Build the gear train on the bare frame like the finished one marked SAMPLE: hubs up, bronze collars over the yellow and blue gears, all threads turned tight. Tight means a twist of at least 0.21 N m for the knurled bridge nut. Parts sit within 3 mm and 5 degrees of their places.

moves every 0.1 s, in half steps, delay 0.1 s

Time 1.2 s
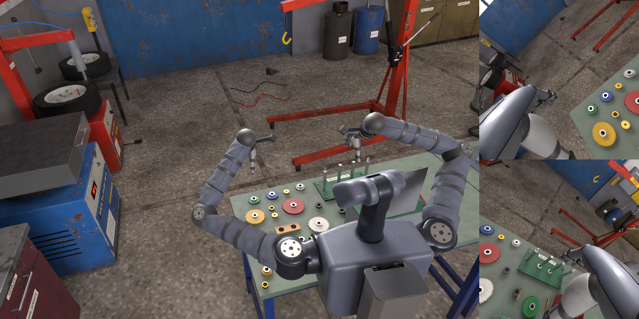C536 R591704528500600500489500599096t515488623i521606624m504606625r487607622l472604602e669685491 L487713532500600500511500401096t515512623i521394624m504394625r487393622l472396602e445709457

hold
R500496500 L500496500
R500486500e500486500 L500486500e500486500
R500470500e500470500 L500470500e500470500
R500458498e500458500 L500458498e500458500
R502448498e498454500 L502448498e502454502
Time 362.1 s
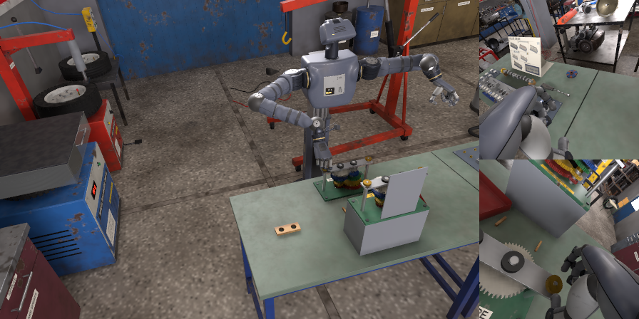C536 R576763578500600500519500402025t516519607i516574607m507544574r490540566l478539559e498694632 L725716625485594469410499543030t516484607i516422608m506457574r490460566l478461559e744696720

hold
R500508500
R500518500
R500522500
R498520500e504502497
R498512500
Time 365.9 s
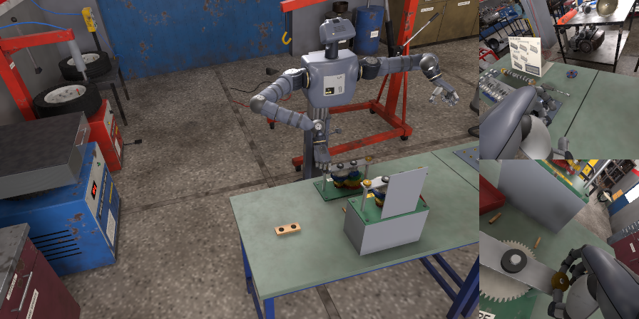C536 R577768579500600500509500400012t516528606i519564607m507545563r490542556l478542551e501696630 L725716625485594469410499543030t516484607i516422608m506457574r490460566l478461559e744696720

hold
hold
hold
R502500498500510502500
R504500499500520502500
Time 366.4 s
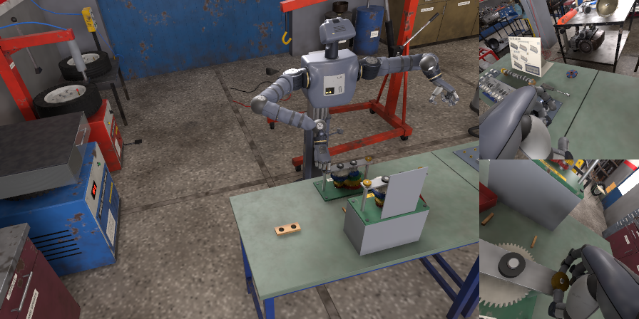C536 R577768579501600500503500400012t515528606i519565607m507545563r490543556l478542551e502697629 L725716625485594469410499543030t516484607i516422608m506457574r490460566l478461559e744696720

R504500499500524500500
R504500497500524500500
R504500497500516500500
hold
hold
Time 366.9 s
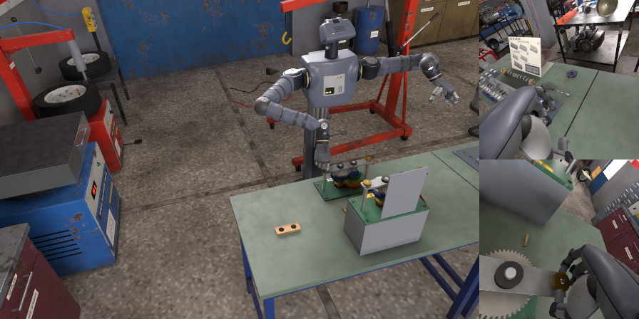C536 R577768579500600500486500401012t514528606i519565607m507545563r490543556l478542551e505698627 L725716625485594469410499543030t516484607i516422608m506457574r490460566l478461559e744696720

R502500498500510500500t508521489 L502500500
R502500498500520500500
R502500498500524502500
R500500498500524502500 L500502498
R500500498500516500500
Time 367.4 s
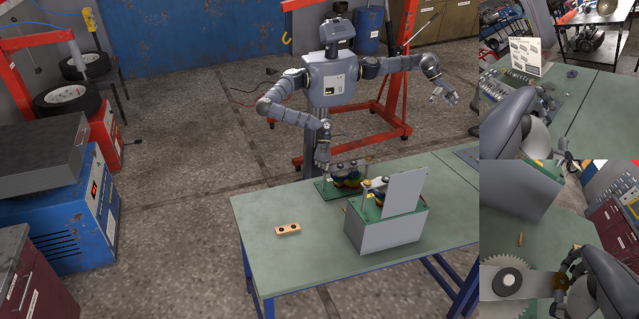C536 R577768579500600499474499403012t514528606i519565607m507545563r490543556l478542551e508698625 L725716625485594469410499543030t516484607i516422608m506457574r490460566l478461559e744696720

L500500498
hold
Rt509521489
R502500498500504502500
R502500498500512502500
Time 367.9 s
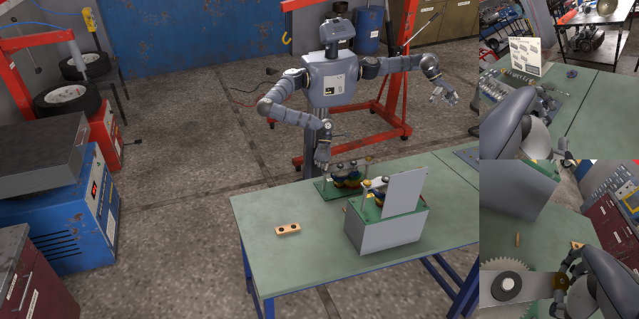C536 R577768579500600499470499405012t514528606i519565607m507545563r490543556l478542551e509698625 L725716625485594469410499543030t516484607i516422608m506457574r490460566l478461559e744696720

R502500498502520500500
R502500498502526500500
R502500498500524500500
R502500498500516500500t510522488
R502500498500508500500
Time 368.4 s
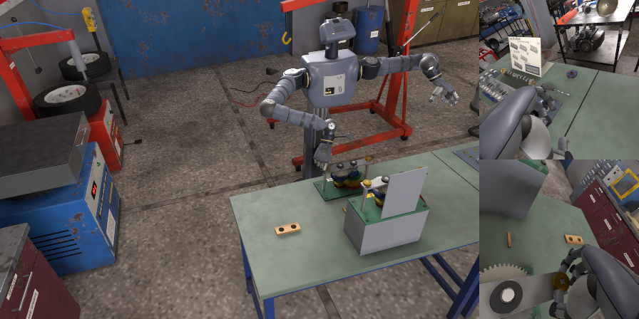C536 R577768579500600500455500411012t514528606i520565607m507545563r490543556l478542551e512699623 L725716625485594469410499543030t516484607i516422608m506457574r490460566l478461559e744696720

hold
hold
R501500496500512500500
R501500496500522500500
R501500496500528500500
R501500496500526502500
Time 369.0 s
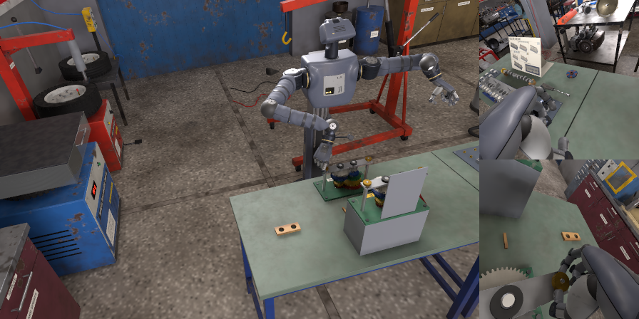C536 R577768579500600500448500414012t514528606i520565607m507545563r490543556l478542551e514700622 L725716625485594469410500543030t516484607i516422608m506457574r490460566l478461559e744696720

R501500496500518502500
hold
Rt512522488i502479489
hold
hold
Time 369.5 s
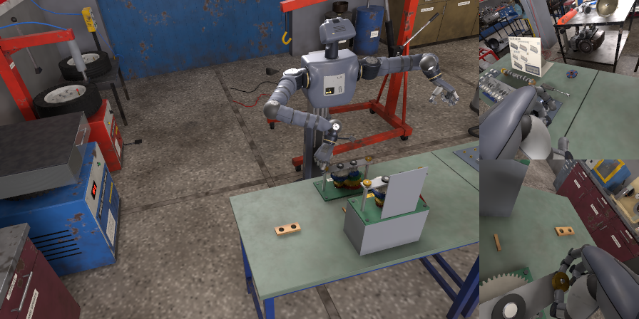C536 R577768579500600500439500421012t513528606i520565608m507545563r490543556l478542551e517700621 L725716625485594469410499543030t516484607i516422608m506457574r490460566l478461559e744696720

R501500496500514500500
R501500496500522500500
R501500496500526500500
R503500495500526500500
R499502496502520502500
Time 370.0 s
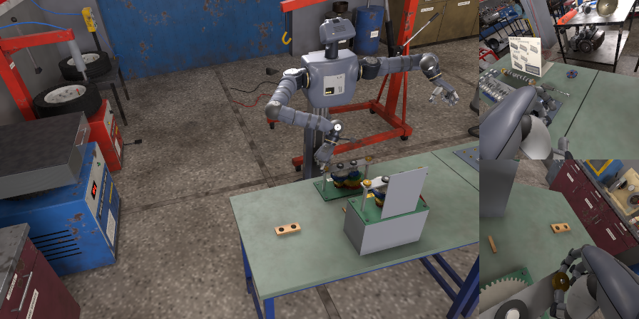C536 R577768579500600499431500427012t516528606i519565608m507545563r490543556l478542551e519701620 L725716625485594469410499543030t516484607i516422608m506457574r490460566l478461559e744696720

Rt501519491i504480489
Rt493510497i503483490
Ri503485492
R501494516t493506499i503484491
R500490512t494507497i504483490
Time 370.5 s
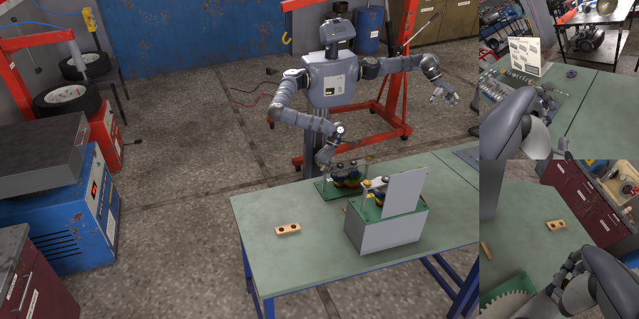C536 R577768576500600500425500434000t527546600i519554605m507545563r490543556l478542551e522702619 L725716624485594470410499543030t516484607i516422608m506457574r490460566l478461559e744696720

R498484509i503483491
R495478507t493504498i502486493r500500499l500500499
R497474505t493500500i502491495m500501499
R497476505t492498501i501493495
R497478505t492497501i501495495
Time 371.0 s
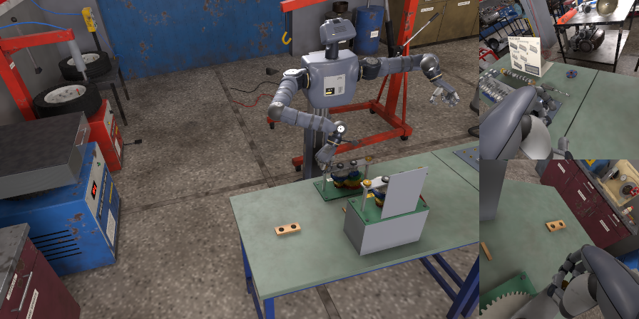C536 R577767576500600502425501433000t526546603i519552610m507545562r490543555l478542551e522701619 L725716624485594470410499543030t516484607i516422608m506457574r490460566l478461559e744696720

Rt492496501i501496495m500500501r500500501l501500501
Rt492495501i501496495m500499502l501499501
Rt495495501i501497495m500500502r500499502
R494480509t494491503i500503496m500500503r500500503l500499501
R493480516t494484504i499513497m500498507r500499504l501498506
R490482520t494478503i498519497m500498509r500498507l500499504
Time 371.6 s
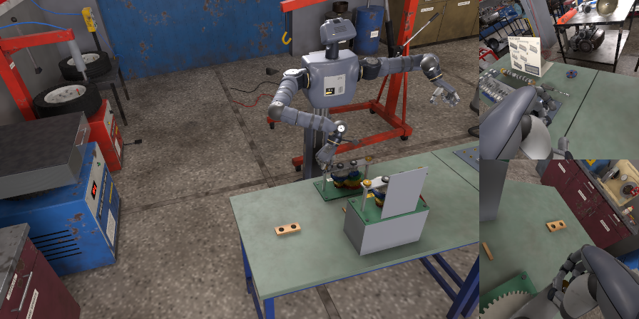C536 R578766576500600501425501433000t524542603i518556612m507545565r490542558l478541552e522700619 L726716624485594470410499543030t516484607i516422608m506457574r490460566l478461559e744696720

R488482521t494477504i499517495m500499508r500499504l500499503e488484502
R493494516t495486501i499510499l500500502 Le500504500
Rt498495500r500500502
L503502495
R504504497r500500502l500500502
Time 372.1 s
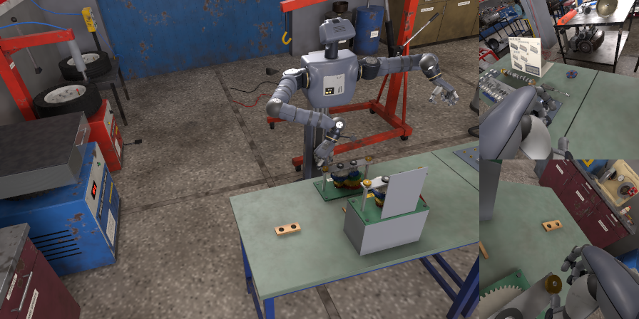C536 R576764579500600500425500434025t517519607i517575608m507544574r490541564l478540557e520698619 L725716625485594469410499543030t516484607i516422608m506457574r490460566l478461559e744696720

Rr500500502
hold
Rl501500501
hold
R500502500500496500500
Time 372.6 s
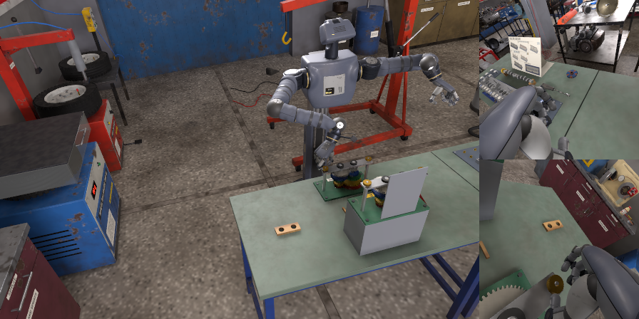C536 R577764579500600500425500434025t517519607i517575608m507544574r490541566l479540559e521698619 L725716625485594469410499543030t516484607i516422608m506457574r490460566l478461559e744696720

R498502500500492500500
R498502500500486498500 L498500500
R498502500500476498500
R498502500500470500500
R500504500500464500500
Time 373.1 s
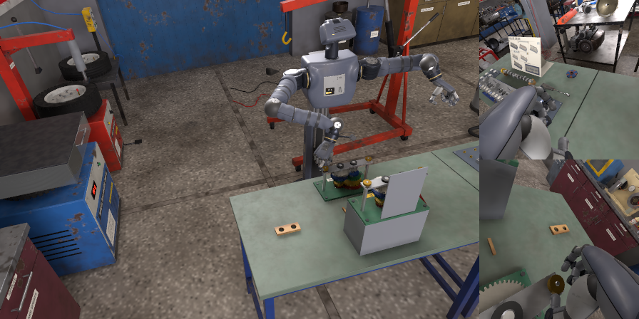C536 R576765579500600500436500424025t517519607i517575608m507544574r490541566l479540559e518698620 L725716625485594469410499543030t516484607i516422608m506457574r490460566l478461559e744696720

R500504500500462500500
R500504500500462500500
R498504500500462498500
R498504500500462498500
R500502500500462500500
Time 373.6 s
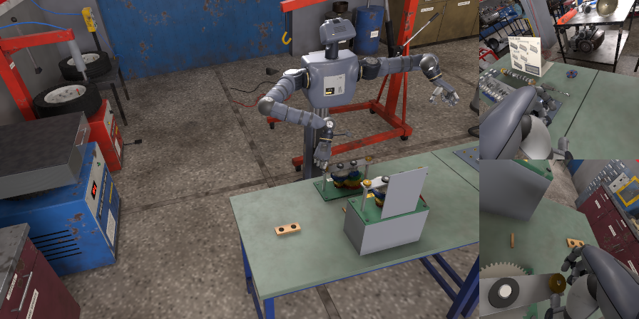C536 R576766579500600500466500406025t517519607i517575608m507544574r490541566l479540559e510697624 L725716625485594469410499543030t516484607i516422608m506457574r490460566l478461559e744696720

R500502500500462500500
R500504498500462498500
R500504500500462498500
R498504500500464500500
R498504500500466500500
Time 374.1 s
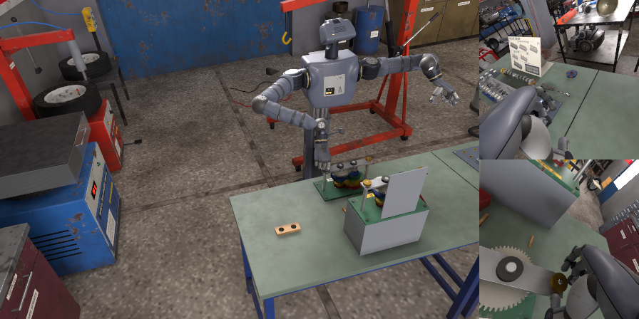C536 R576767579500600500501500400025t517519607i517575608m507544574r490541566l479540559e503696629 L725716625485594469410499543030t516484607i516422608m506457574r490460566l478461559e744696720

R500504500500472498500
R500502498500482498500
R500502500500490500500
hold
hold
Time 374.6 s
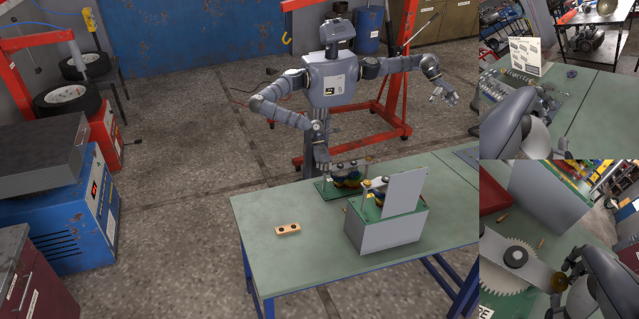C536 R576768579500600500520500402025t517519607i517575608m507544574r490541566l479540559e499696632 L725716625485594469410499543030t516484607i516422608m506457574r490460566l478461559e744696720

hold
R500502500t501508500i501492500
Rt501512500i501488500
R502502500i501488500
Ri501489500
Rt499501497i501494496m500500499r500500499l500500499
Rt501510494i503486491m500500497r500500497l500500497
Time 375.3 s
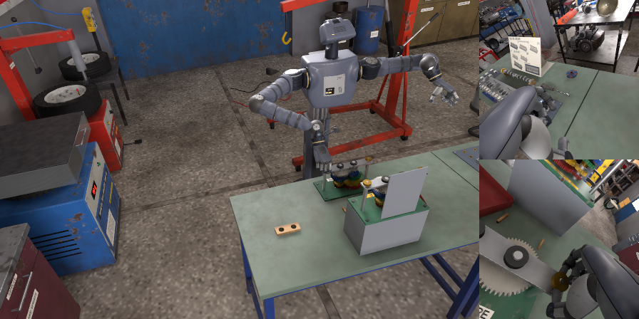C536 R577768579500600500520500402013t517526608i517566609m507544574r490541566l479540559e499696631 L725716625485594469410499543030t516484607i516422608m506457574r490460566l478461559e744696720

Rt502519490i505481486
Rt502519492i504482489m500500497r500500497
Rt502522491i504479489m500500497r500500497l501501498 L500498502
Rt502521491m500500497l501501498
Rm500500497r500500497l501501498
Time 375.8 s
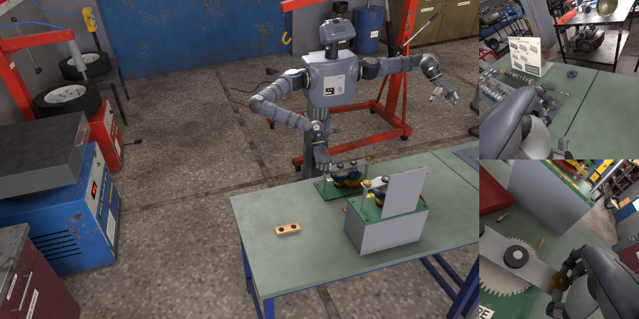C536 R576768579500600500520500402012t518527606i518564606m507544570r490540562l479540556e499697631 L725716625485594469410499543030t516484607i516422608m506457574r490460566l478461559e744696720

Rt502521490i504478488m500500497r500500497l500500498
hold
Rm500500497r500501497l500500498
hold
hold
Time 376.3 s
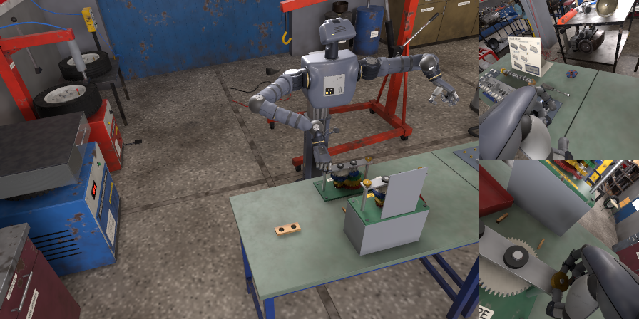C536 R576768579500600500520500402012t518527606i518564607m507544566r490541559l479541553e499696631 L725716625485594469410499543030t516484607i516422608m506457574r490460566l478461559e744696720

Rm500501498r499501499l500501499
hold
hold
Rr500501499
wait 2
R502500502500510500500
R504500501500520500500
R504500501500524500500
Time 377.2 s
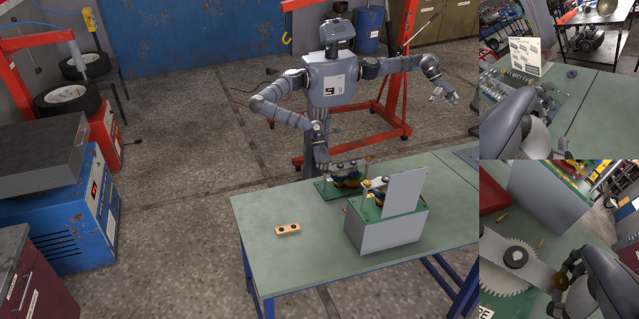C536 R577768579500600500517500402012t517527606i518564608m507545563r490543556l478542551e499697631 L725716625485594469410499543030t516484607i516422608m506457574r490460566l478461559e744696720

R504500501498522500500
R502500502500514500500
hold
hold
R502500500500510502500
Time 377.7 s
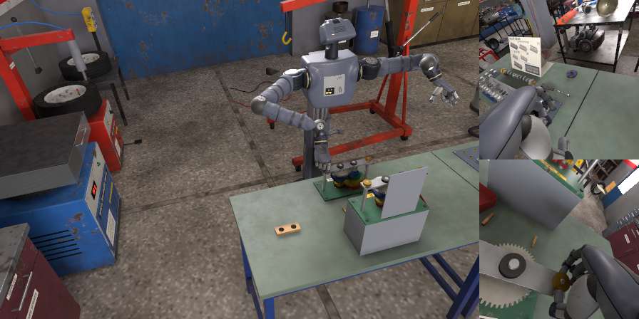C536 R577768579501600500503500400012t514528606i518564608m507545563r490543556l478542551e502697629 L725716625485594469410499543030t516484607i516422608m506457574r490460566l478461559e744696720

R502500500500520502500
R502500502500524500500
R502500500500524500500
Rt509520490
hold
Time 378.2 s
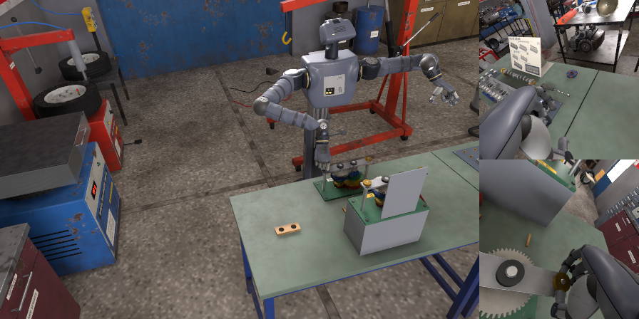C536 R577768579501600500488500401011t512528606i518564608m507545563r490543556l478542551e505698627 L725716625485594469410499543030t516484607i516422608m506457574r490460566l478461559e744696720

hold
R500498500500504500500t506511496i502488495
R498498500t499500500i500499500
R498498500t499498500i499501500
R498498500t499497499i499502499
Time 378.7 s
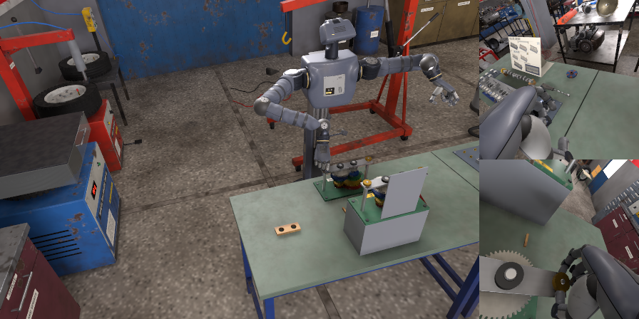C536 R577768579501600500486500401013t511527607i519566608m507545563r490543556l478542551e505698627 L725716625485594469410499543030t516484607i516422608m506457574r490460566l478461559e744696720

R496498501t500496499i499503499
Rt501493500i499508499m500499503r500499502l500499501
Rt504493500i499509499m500499506r500499504l500498504
Rt505496500i499506500l500499503
Ri499501500m500500506r500499507l501499506
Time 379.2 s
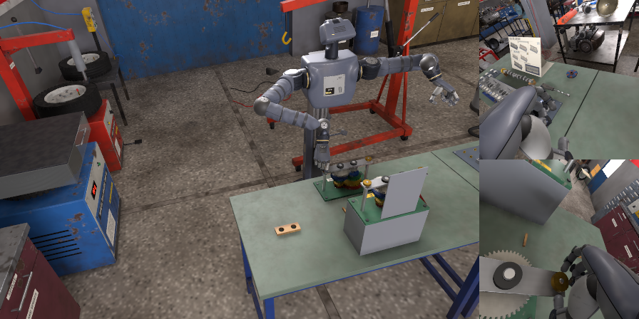C536 R577768579501600500485500401025t512519606i517575607m507544567r490541559l478540554e505698627 L725716625485594469410499543030t516484607i516422608m506457574r490460566l478461559e744696720

Rt503501500m499500506r500499505
R500496500t500492507i498509509r500499505
R500486500t500488514i499511516l500500502
R500466500t499487515m500500501
R498444502i501504507
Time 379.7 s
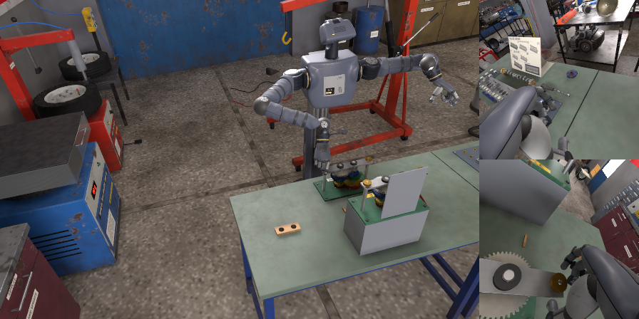C536 R577766579501600500485500401039t515510616i515585620m506544573r490540566l479540559e505697627 L725716625485594469410499543030t516484607i516422608m506457574r490460566l478461559e744696720

R497430517t500497504i500503502
R495422536
R492424553t500499501
R488430565e478464523
R487440570e476466525
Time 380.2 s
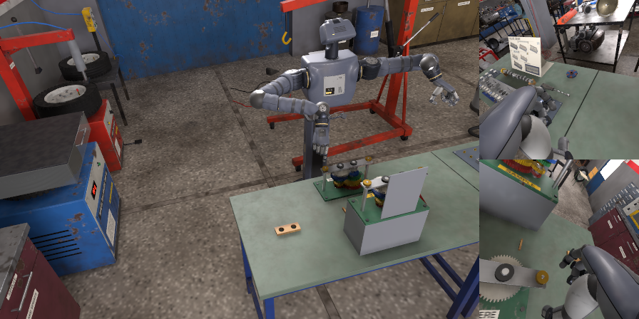C536 R575747587501600500485500401047t515505623i515589624m506543574r490540566l479540559e501690631 L725716625485594469410499543030t516484607i516422608m506457574r490460566l478461559e744696720

R490448563
R493462550
R494476532
R497486517
hold
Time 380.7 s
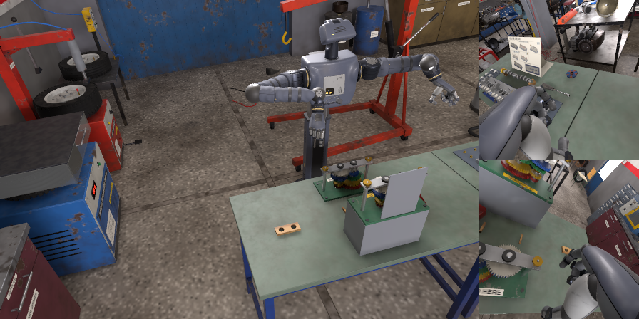C536 R573736601501600500485500401047t515504624i515589624m506543574r490540566l479540559e496684636 L725716625485594469410499543030t516484607i516422608m506457574r490460566l478461559e744696720

R500500502
hold
hold
hold
hold
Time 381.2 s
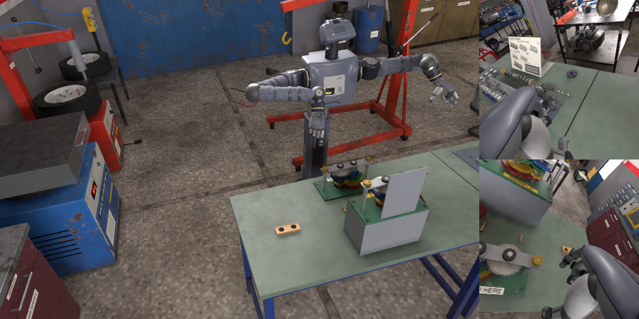C536 R573735601501600500485500401047t515504624i515589624m506543574r490540566l479540559e496683636 L725716625485594469410499543030t516484607i516422608m506457574r490460566l478461559e744696720

hold
hold
hold
hold
hold
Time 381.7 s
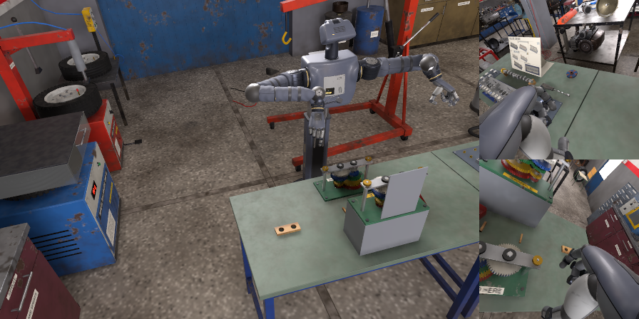C536 R573735601501600500485500401047t515504624i515589624m506543574r490540566l479540559e496683636 L725716625485594469410499543030t516484607i516422608m506457574r490460566l478461559e744696720

done
